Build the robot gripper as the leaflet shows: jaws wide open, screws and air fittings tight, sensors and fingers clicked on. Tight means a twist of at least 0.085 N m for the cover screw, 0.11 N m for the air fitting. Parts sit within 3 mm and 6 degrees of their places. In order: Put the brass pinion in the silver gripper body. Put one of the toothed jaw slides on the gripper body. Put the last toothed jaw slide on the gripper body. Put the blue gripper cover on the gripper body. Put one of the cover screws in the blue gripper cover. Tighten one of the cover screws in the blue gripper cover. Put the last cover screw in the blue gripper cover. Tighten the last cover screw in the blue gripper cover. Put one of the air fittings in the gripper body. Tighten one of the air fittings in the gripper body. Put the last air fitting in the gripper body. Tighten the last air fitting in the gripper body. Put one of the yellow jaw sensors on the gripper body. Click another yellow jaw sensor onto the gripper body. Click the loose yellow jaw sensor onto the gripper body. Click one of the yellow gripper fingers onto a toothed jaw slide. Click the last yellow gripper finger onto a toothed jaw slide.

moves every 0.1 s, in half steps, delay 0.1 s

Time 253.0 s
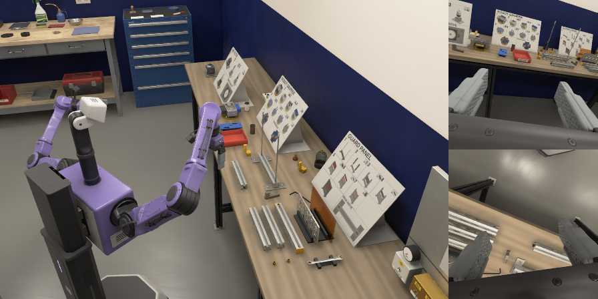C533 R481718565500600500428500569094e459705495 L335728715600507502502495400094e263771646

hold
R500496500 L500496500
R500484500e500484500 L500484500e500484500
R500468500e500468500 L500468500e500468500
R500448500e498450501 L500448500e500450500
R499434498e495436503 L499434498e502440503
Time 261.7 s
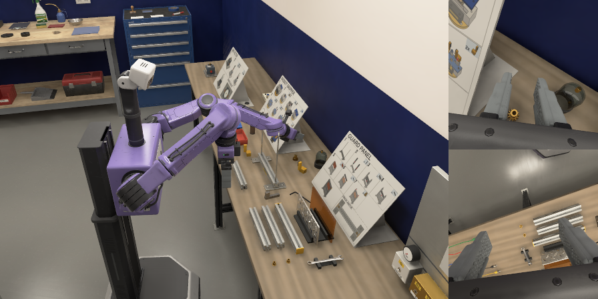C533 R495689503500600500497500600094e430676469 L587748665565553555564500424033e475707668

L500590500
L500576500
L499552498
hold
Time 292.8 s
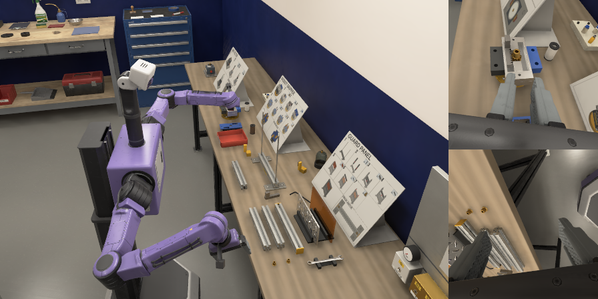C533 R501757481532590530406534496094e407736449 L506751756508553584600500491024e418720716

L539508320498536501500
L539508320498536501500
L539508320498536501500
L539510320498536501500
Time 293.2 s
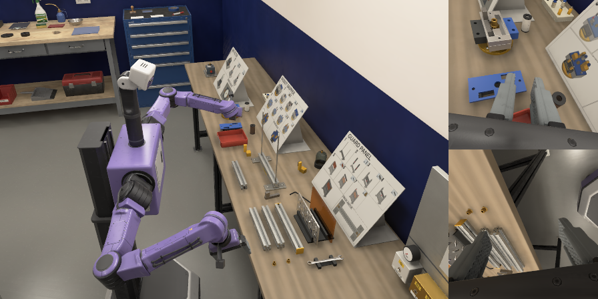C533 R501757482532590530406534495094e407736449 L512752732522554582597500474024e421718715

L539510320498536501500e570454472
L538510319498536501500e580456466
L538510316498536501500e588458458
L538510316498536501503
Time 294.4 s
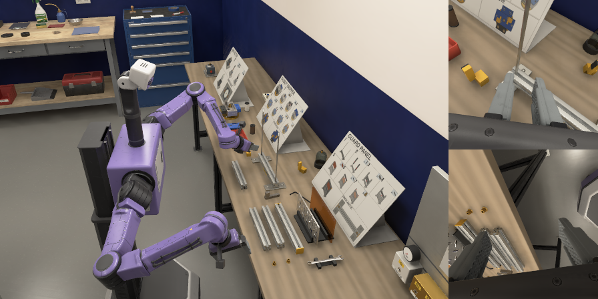C533 R502757481532590530406534496094e407736449 L531755647562555556566501425027e460701690

L536508313497538499500
L536510313497538499500
L533512312497538502500
L533518315497536502500
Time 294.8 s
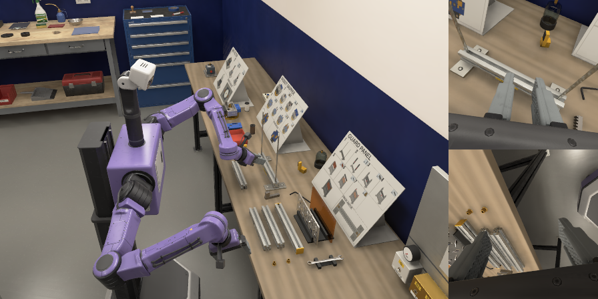C533 R502757481532590530406534496094e407736449 L537755622571555545553501415027e471701673

L530528331498534501500
L526540355498530501500
L518552397498522501500
L511560433497514499500
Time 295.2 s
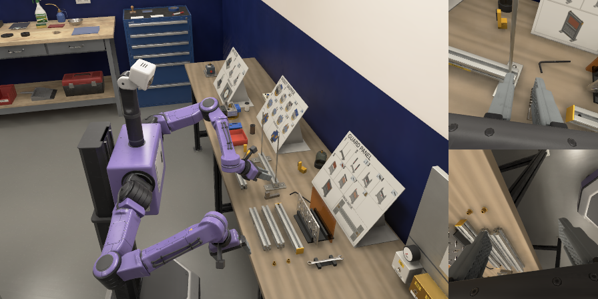C533 R502757481532590530406534496094e407736449 L542759596577556532538501407027e478706657

L506550465
hold
hold
L499504498500502500500
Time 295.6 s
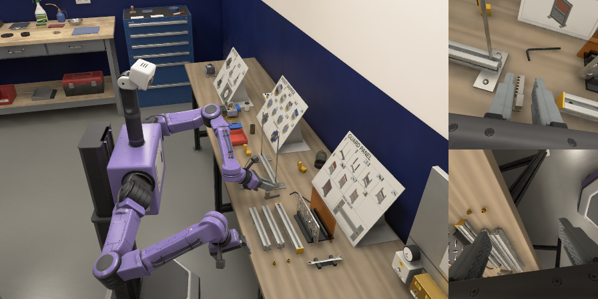C533 R502757481532590530406534496094e407736449 L544767588578556527533500405027e480711651

hold
hold
L500518500
L500534500
L500548500
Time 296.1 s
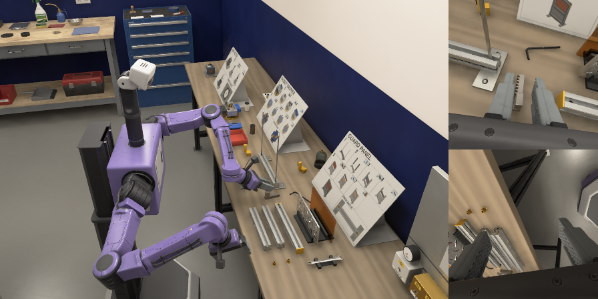C533 R502757481532590530406534496094e407736449 L543767588579556527532500405027e480712651

L500550500
L500542500
L500532500
hold
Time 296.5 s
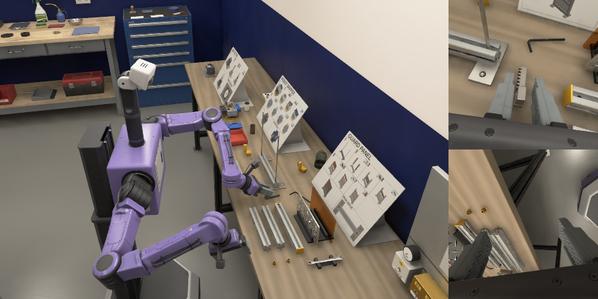C533 R502757481532590530406534496094e407736449 L544774588578556527532500405027e481716650

hold
L498504501
hold
L498500501500500500473
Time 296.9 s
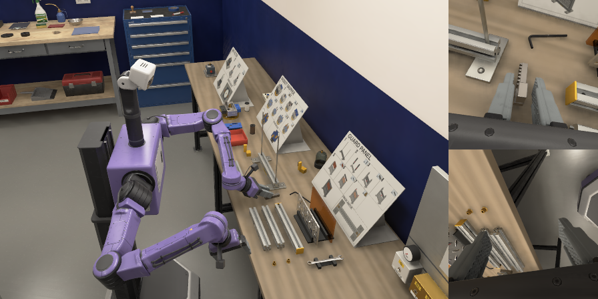C533 R502757481532590530406534496094e407736449 L544777588579556527532500405027e481717649

L500500500
hold
hold
hold
hold
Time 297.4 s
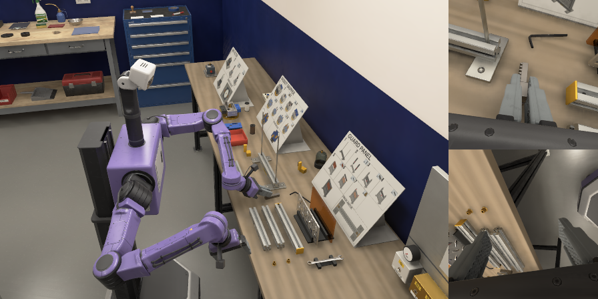C533 R502757481532590530406534496094e407736449 L543777588579556527532500405011e481717649

L500470500
L498440501500502500500
L489412512500504500500
L474402527500506500500e485448553
L452408554500512500500
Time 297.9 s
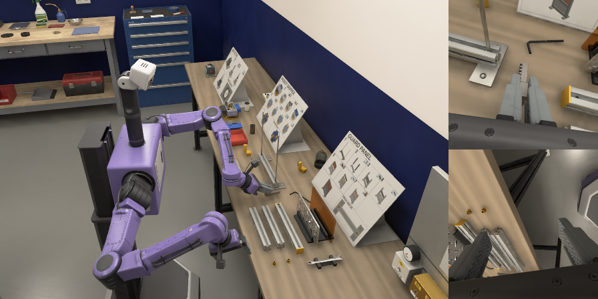C533 R502758481532590530406534496094e407736449 L543770588579556526531500405011e480713651

L430416583500516500500
L416426609500518500500
L409434627500514500500
L419444645500504500500
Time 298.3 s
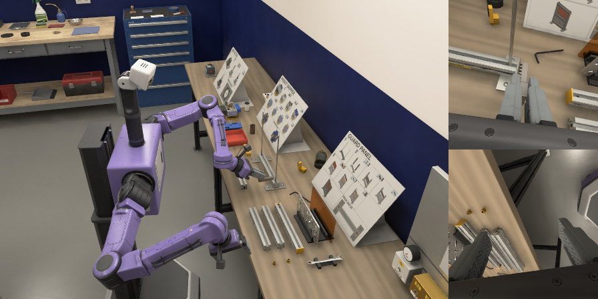C533 R502758481532590530406534496094e407736449 L534757598580556520524500403011e475705667

L430456659500492500500
L447466672500480500500
L459474681500470500500
L470482686501462502500
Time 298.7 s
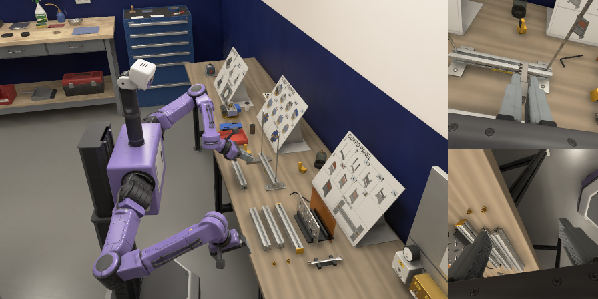C533 R501757481532590530406534496094e407736449 L524750618581556518522500403011e460702691

L476486689501456502500
L482492690501450502500
L486494692500448500500
L489494692502446499500
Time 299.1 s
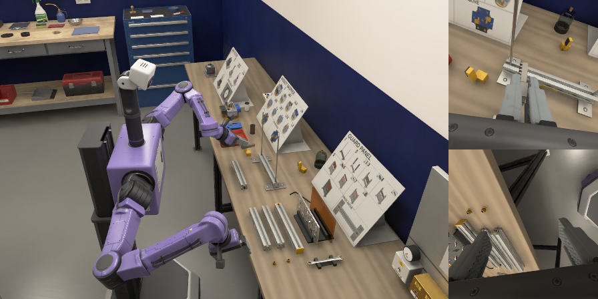C533 R501757482532590530406534496094e407736449 L519747646576556533540500408011e443706706

L489494692502446499500
L489494692502444499500
L489496692500444500500
L488496691500444500500
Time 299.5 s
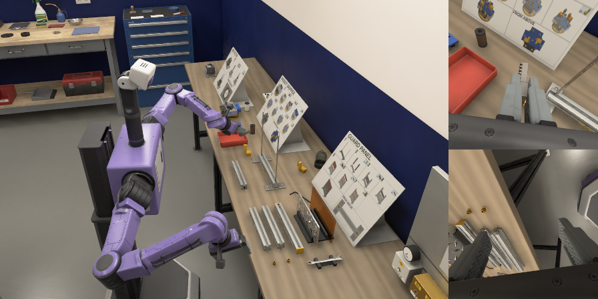C533 R502757482532590530406534496094e407736449 L517745679562556555566500425011e429712713

L488496691501446502500
L485496690501446502500
L485494690503446501500
L485494690502446499500
